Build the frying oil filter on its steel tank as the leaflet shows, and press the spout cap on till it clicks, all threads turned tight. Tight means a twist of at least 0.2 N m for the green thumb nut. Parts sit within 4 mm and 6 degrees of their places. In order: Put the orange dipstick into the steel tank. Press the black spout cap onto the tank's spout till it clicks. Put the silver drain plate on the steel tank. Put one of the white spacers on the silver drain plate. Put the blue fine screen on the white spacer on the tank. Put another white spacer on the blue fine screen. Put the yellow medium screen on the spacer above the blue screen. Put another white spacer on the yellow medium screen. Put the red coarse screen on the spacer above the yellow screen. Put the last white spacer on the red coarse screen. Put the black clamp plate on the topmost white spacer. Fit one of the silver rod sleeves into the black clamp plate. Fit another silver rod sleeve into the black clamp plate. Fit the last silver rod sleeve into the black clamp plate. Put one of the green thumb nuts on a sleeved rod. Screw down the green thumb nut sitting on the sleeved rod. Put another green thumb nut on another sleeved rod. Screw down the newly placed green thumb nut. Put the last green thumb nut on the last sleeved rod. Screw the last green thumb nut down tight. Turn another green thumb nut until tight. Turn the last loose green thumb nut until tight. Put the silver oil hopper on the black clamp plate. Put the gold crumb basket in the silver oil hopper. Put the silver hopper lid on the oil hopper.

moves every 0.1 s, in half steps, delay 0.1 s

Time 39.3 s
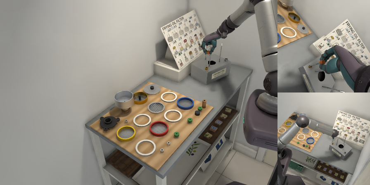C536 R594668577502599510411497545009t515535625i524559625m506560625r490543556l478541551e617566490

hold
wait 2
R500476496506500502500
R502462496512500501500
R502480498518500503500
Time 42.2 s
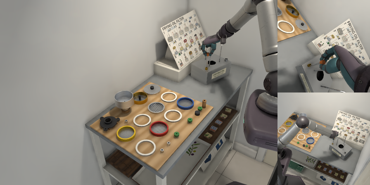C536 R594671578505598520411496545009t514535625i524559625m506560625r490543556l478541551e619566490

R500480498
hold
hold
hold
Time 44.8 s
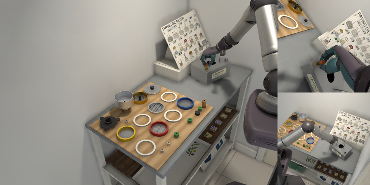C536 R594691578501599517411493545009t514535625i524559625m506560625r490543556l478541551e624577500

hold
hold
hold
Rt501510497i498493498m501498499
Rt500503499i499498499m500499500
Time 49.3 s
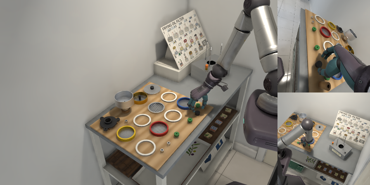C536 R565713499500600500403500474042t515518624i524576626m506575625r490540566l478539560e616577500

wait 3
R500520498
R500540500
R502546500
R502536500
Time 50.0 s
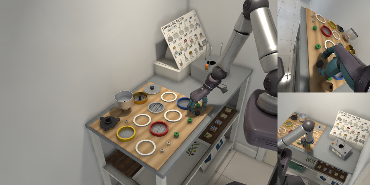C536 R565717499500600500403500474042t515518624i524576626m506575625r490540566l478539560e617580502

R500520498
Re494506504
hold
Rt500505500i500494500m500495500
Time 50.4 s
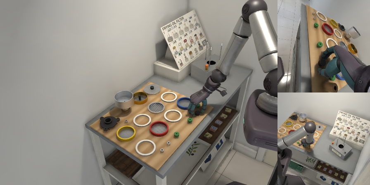C536 R565720499500600500403500474042t515518624i524576626m506575625r490540566l478539560e617585505

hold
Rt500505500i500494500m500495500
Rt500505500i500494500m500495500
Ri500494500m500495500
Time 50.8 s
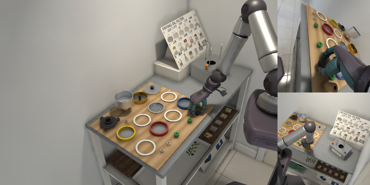C536 R565720499500600500403500474032t515522624i524569626m506570625r490540566l478539560e617585505

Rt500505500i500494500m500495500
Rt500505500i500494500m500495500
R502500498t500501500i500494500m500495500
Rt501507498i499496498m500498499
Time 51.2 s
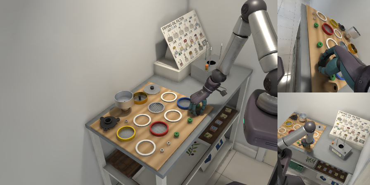C536 R565720499500600500403500474024t515525625i524563626m506564625r490540566l478539560e617585505

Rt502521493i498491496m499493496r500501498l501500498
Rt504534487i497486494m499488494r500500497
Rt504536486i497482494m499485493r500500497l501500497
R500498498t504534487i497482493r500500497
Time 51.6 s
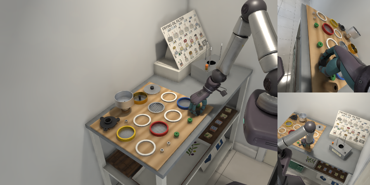C536 R565720499500600500403500474020t515528624i524562625m506563625r490540563l479539558e617585505

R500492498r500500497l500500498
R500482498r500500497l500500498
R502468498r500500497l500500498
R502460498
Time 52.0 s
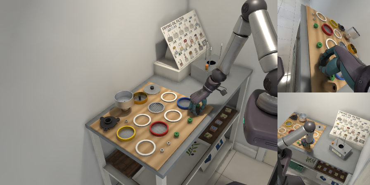C536 R565719499500600500403500474019t513528624i524562625m506563625r491540560l479539555e617584505

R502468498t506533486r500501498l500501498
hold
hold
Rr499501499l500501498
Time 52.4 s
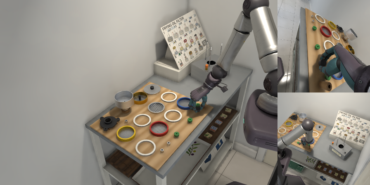C536 R565714499500600500403500474019t514528624i524562625m506563625r491541558l479540553e616579501

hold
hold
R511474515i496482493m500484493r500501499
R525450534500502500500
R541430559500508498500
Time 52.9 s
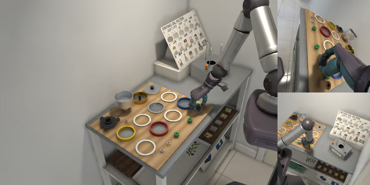C536 R566712500500600500403499474019t514528624i523562625m506563625r490542556l478541551e616578501

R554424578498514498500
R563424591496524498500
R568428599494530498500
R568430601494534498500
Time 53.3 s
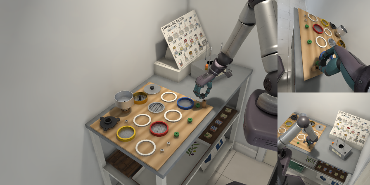C536 R575699514500600498401500484019t514528624i523562625m506563625r490542556l478541551e616568492

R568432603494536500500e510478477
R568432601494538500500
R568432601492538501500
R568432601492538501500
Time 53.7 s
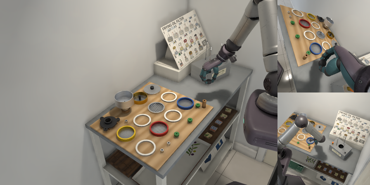C536 R586688532499600494400500506019t514528624i523562625m506563625r490542556l478541551e619564488

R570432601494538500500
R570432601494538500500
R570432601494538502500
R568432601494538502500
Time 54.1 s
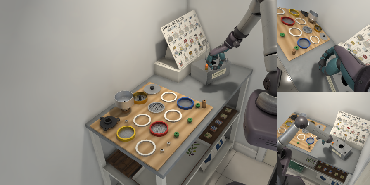C536 R598676549497599490404500528019t514528624i523562625m506563625r490542556l478541551e621563487

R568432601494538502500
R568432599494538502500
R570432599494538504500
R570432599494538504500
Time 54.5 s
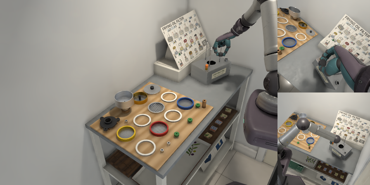C536 R610664567493599487413500549019t514528624i523562625m506563625r490542556l478541551e624566490

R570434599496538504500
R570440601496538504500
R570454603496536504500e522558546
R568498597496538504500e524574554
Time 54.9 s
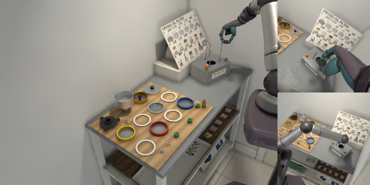C536 R622653585487598487426500568019t514528624i523562625m506563625r490542556l478541551e628572495

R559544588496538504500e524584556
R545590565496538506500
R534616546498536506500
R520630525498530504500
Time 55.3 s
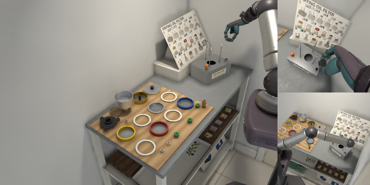C536 R632661600481597487443500582019t514528624i523562625m506563625r490542556l478541551e632585505

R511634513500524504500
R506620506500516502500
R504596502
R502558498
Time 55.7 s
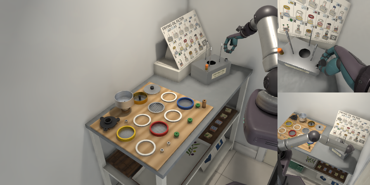C536 R634683603477597489454500589019t514528624i523562625m506563625r490542556l478541551e635595510

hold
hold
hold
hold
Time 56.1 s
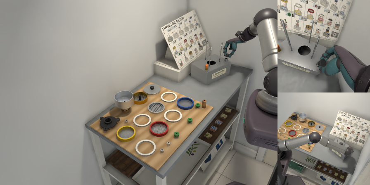C536 R634689603477597489455499589019t514528624i523562625m506563625r490542556l478541551e635599511

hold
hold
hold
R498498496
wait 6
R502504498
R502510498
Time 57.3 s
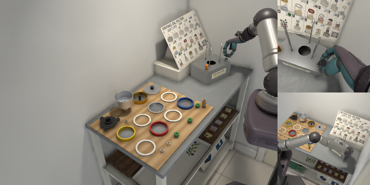C536 R633689602477597489455499589019t514528624i523562625m506563625r490542556l478541551e635599511

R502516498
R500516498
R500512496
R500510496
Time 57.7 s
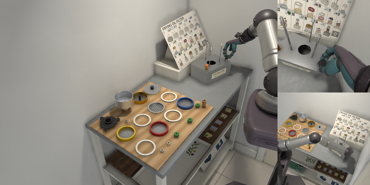C536 R633691603477597489455499589019t514528624i523562625m506563625r490542556l478541551e636601511

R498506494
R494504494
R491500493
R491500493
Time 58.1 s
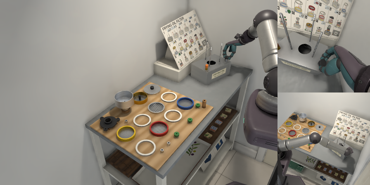C536 R633693602477597489455499589019t514528624i523562625m506563625r490542556l478541551e635600511

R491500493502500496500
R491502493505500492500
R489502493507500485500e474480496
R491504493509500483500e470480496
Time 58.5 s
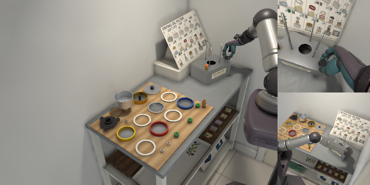C536 R633693602479597491456499590019t514528624i523562626m506563625r490542556l478541551e634599511

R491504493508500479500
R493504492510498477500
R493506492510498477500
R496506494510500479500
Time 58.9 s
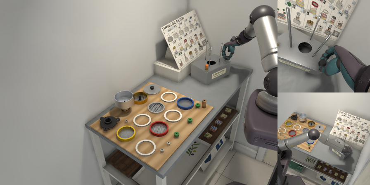C536 R632693602491600497455499590019t514528624i523562625m506563624r490542556l478541551e629594510

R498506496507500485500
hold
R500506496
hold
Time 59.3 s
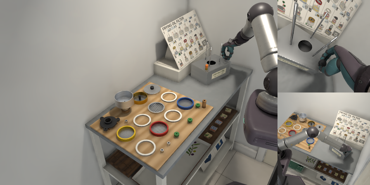C536 R632693602500600501455499589019t514528624i523562625m506563624r490542556l478541551e626591509

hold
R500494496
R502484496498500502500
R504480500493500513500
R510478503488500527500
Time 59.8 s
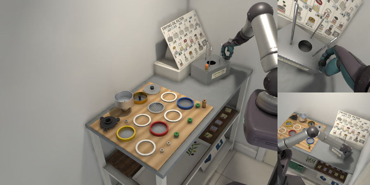C536 R632692602500600501455499589019t514528624i523562625m506563625r490542556l478541551e626591508

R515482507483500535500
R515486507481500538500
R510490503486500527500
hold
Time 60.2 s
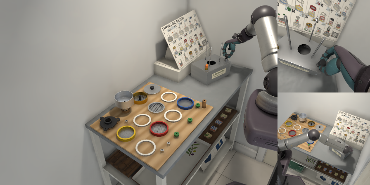C536 R633689603483598492455499589019t514528624i523562625m506563625r490542556l478541551e632597510

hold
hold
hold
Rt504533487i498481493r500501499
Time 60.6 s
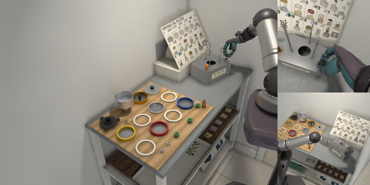C536 R633689603477597489455499589019t514528624i523562625m506563625r490542556l478541551e635599511

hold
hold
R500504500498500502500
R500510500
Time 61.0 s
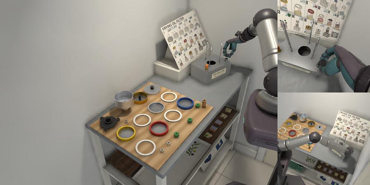C536 R633689603476597489455499589019t514528624i524562626m506563625r490543556l478541551e635599511

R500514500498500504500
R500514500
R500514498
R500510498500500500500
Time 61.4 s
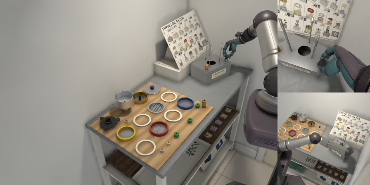C536 R633691603475596488455499589019t513528624i524562625m506563625r490543556l478541551e636602512

R498506496
R494502494
R491500493
R491498493
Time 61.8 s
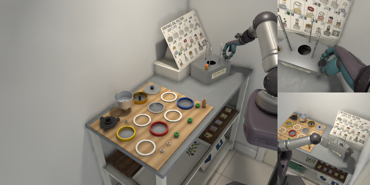C536 R633693603475596488455499589019t513528624i524562625m506563625r490543556l478541551e636602512

R491500493502500496500t506533487i497482493
R492500495505500492500
R492502495507500485500
R492502495509498481500
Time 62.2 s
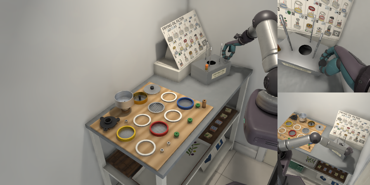C536 R632693602478597490456499590019t513528624i525561625m506563625r490543556l478541551e634600511

R494502494510498479500t508533487i496483493
R494502494512500477500
R494502496512500479500
R496502496510500479500
